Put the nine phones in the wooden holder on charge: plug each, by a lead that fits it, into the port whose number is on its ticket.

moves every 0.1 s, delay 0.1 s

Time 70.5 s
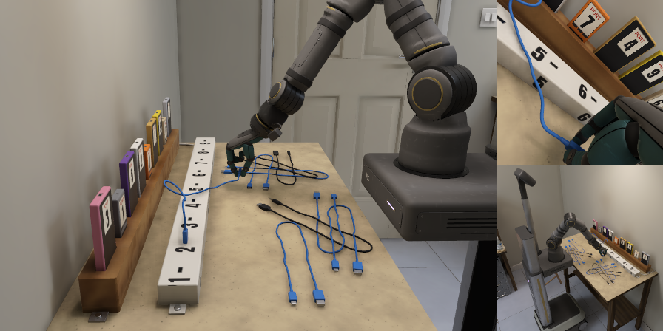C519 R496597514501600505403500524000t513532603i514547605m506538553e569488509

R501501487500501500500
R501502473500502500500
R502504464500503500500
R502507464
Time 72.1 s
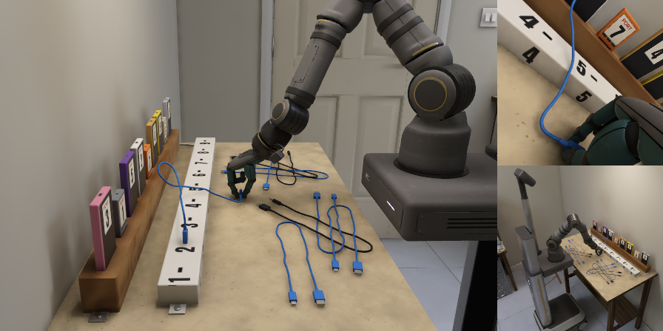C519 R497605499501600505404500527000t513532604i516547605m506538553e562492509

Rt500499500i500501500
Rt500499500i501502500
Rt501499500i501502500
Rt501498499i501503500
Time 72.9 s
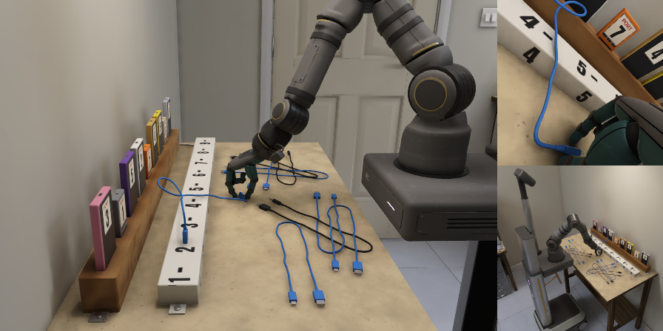C519 R497605499501600505404500527011t513523604i516556605m506538556e562492509

Ri496507500m500499504
Ri497504500m500499504
R500500500500501500500t500502500i499500500
R500496501t500507498i501492499m500500501
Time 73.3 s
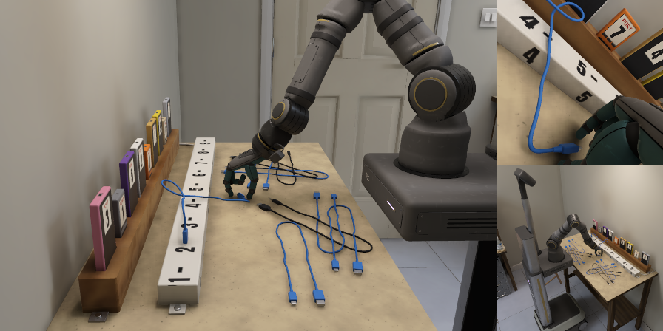C519 R497605499501600505404500527017t513520605i511564605m506537561e562492509

R500491501t501513497i503485498m500500497
R500487501t502515496i503484497m500500497
R500481500t500493501i500502501m500500502
R500471501500500499500m500500503
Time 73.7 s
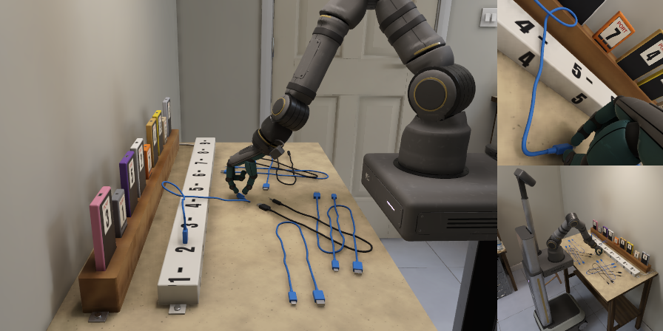C519 R497601499501600505404500528000t514532602i514551603m506536560e564489506

R500465500m500500502
R500472499m500500501
R500484500
hold
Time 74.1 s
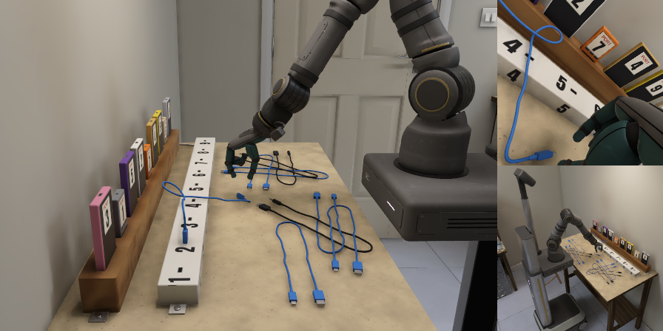C519 R497592499502600505404500528015t513520604i513559605m506536562e570483499

R499499501
hold
hold
Rt500499501i500502501
Rt499491502i499510502
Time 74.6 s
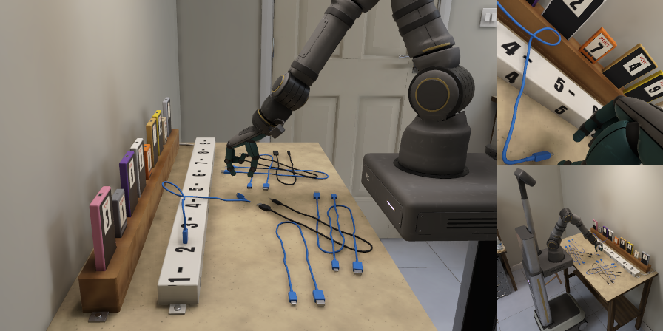C519 R497592499502600505404500528016t513519604i513559606m506536562e571483498

Rt500481501i500521500
Rt500477499i500524498
Rt501481498
Rt500486498i500511498
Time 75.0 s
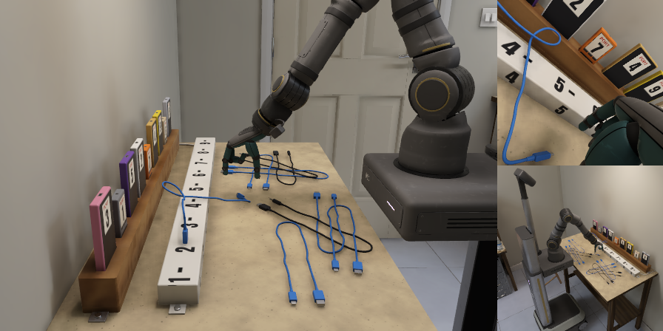C519 R497592499502600505404500528047t512500605i513582606m506536562e571483498

hold
Rt500496499
hold
hold
R500501500500495501500t500509501i500495501
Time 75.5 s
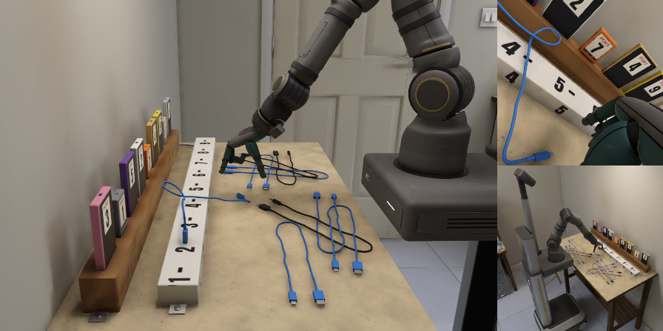C519 R497592499502600505404500528060t513489603i513587604m506536562e571483498

R499503500499491501500t500512497i500490496
R499504501499487501500t500512494i500488491
R499504501499486500500t500511488i500491489
R499504501499485500500t500511489i500491489
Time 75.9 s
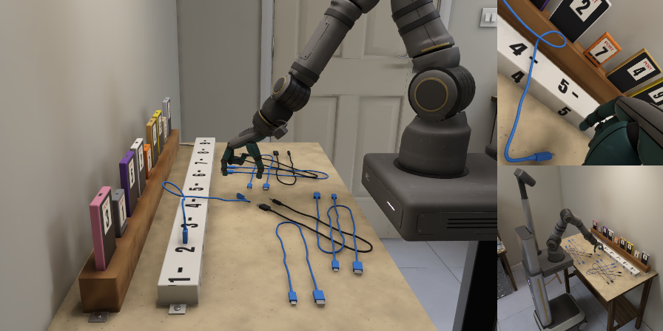C519 R497592499501600504402500520042t513501602i512575602m506536562e571484500

R499505500499485500500t501512493i501490494
R499505500499485501500t501510497i501490497
R499504500499486501500t501509499i501491499
R498504501499486501500t501510499i502489500
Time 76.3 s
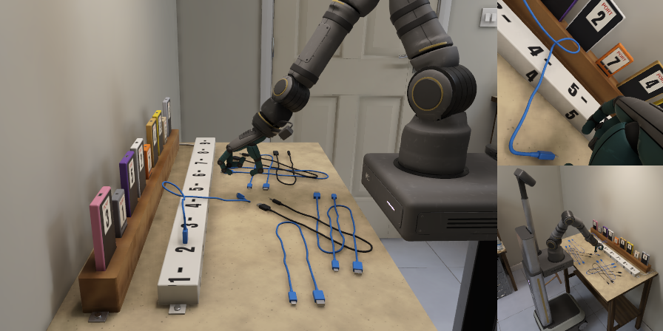C519 R497594499500600504400500502023t514515591i513564592m506536562e571486506

R498504501500485501500i501495500
R498505501500485500500i501495500
R499505501499485500500t500504500i500497500
R499504500499485500500t499496500i500496499m500500499
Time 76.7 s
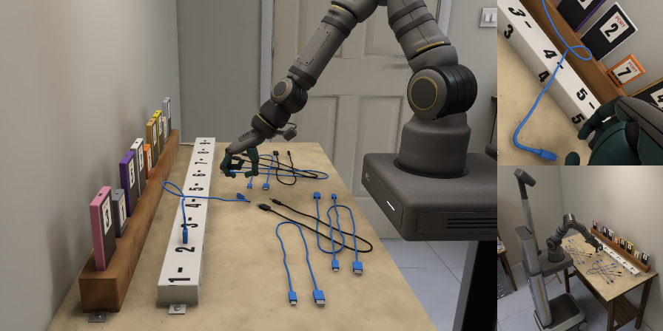C519 R496596499498600503401499483008t515525591i515554592m506536562e572490515

R499504500499486501500t500497500i500498500m499500500
R499505500499486501500t500502500
R499505501499486501500t500503499i500497499m500500499
R499505501499485500500t500501500i500501500m500500501
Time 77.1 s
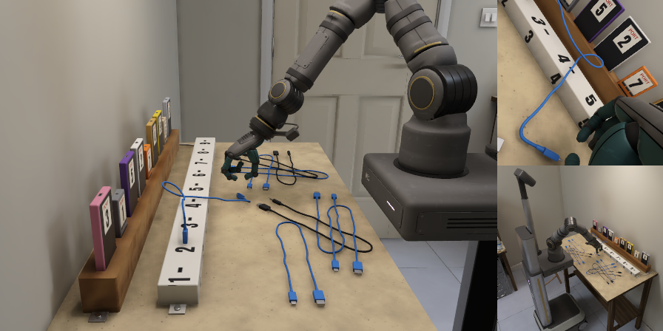C519 R496597499497600502405498469008t514523591i515552592m505536562e573493520

R498504501499485500500t500500499i500499499m500500501
R499505501499485500500t501501500i500501500m500500501
R499504501499486501500
R499503500500490501500t500502500
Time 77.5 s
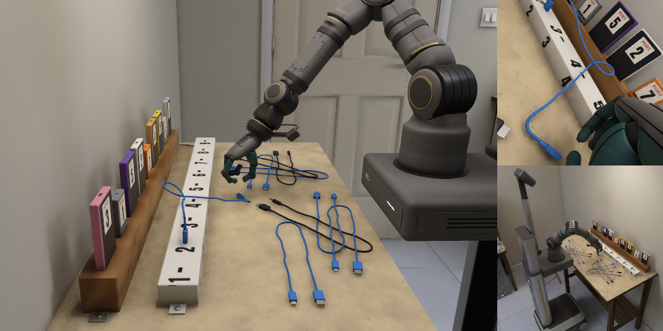C519 R496599499497600500412498453006t514525590i515551591m505536563e573497525

hold
hold
hold
hold
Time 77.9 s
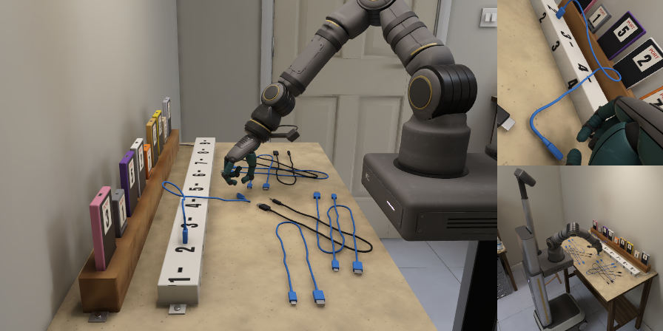C519 R495600499496600500416497445004t515527590i515552591m505536563e572499527

R499504497502500495500i500499500
R498507494505500490500t500502499i500497499m500500498
R497509492508500487500t501500500i500499500m500501500
R496509491509501486500t500502499i500498499m500500499
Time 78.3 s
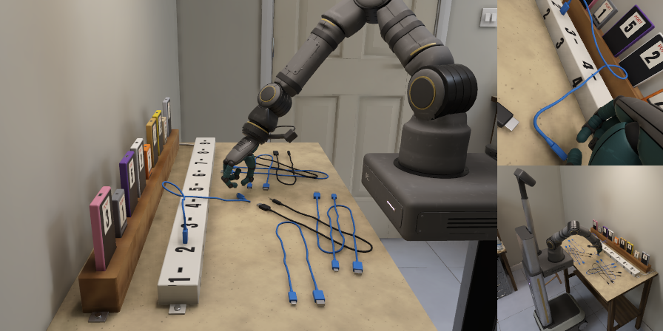C519 R495602498505600504416506445002t515528590i515550591m505536562e567496520

R496508492509501486500t500500501i500501501m500500501
R496508492509501487500
R497508495507500490500
R499508497
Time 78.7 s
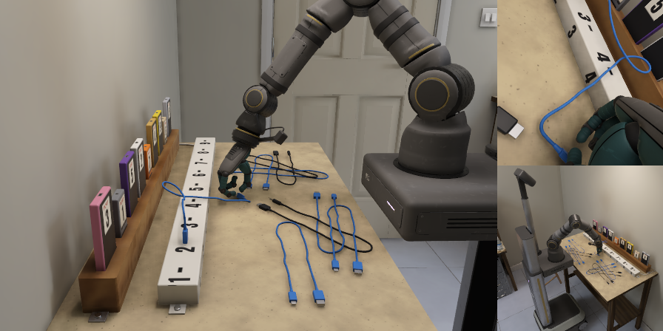C519 R495604496518597513418522447003t515528590i515551592m505536562e559494509

R502508501
R504507503
R506506504
R507507504
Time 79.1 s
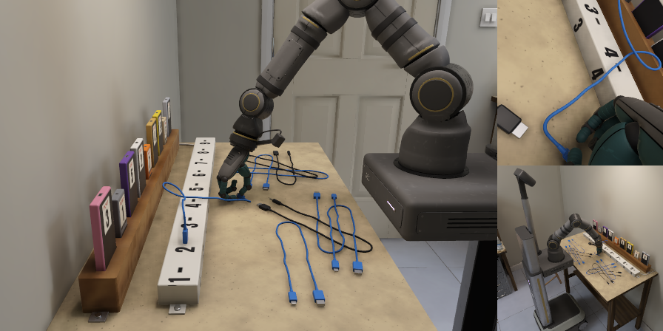C519 R496606496521596515419526448003t515528590i515551592m505536562e556495506

R507504504
R507503504
R507503505t500499501
R507503505
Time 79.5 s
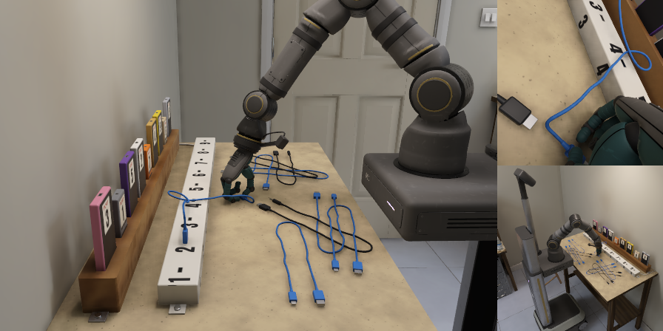C519 R497607497521597515419526448002t515529589i515551592m505536562e557495507

Rt500498502
Rt500497502
R502503502
Ri499500500
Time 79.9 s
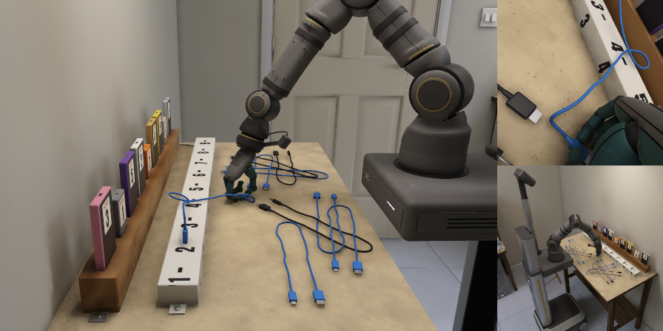C519 R499608498521597515419526448003t514528590i515551591m505536562e558495508

hold
Rt500501500
hold
hold
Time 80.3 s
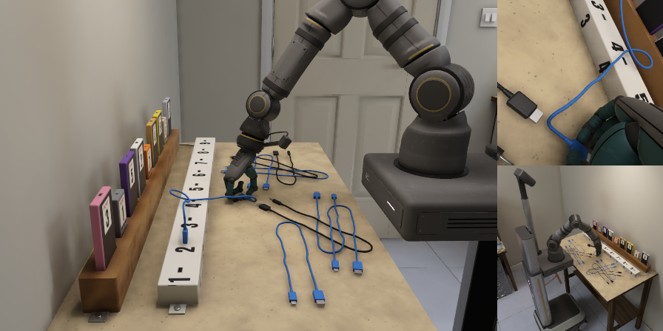C519 R499608498521597515419526448003t514527591i515551591m505536562e558495508

Ri499500501
Ri500498501
Ri500496501
R501503501t500501499i500501500
Rt500504498i500499499m500500499
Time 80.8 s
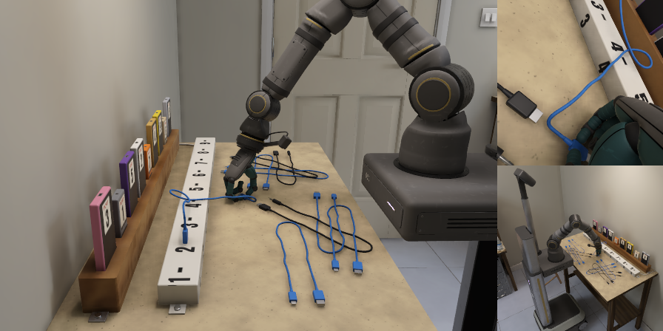C519 R499608498521597515419526448003t514527591i515549591m505536562e558495508

Rt501506497i501498498m500500497
hold
R501503501499500501500m500500497
R502504500495500507500i500497499m500500497
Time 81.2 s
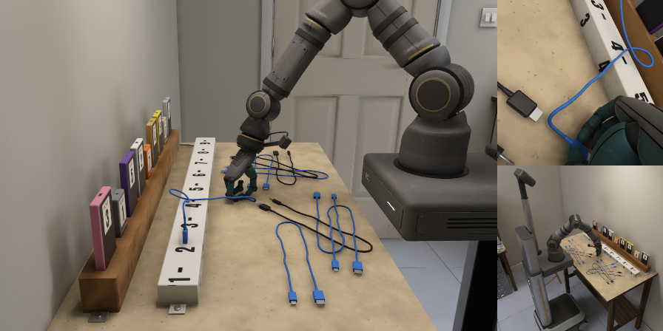C519 R499608498521597515419526448001t515529590i516550590m505536560e558495508

R503505500491500513500
R503506501489500517500m500500497
R502505501489500518500
R500504501492500514500
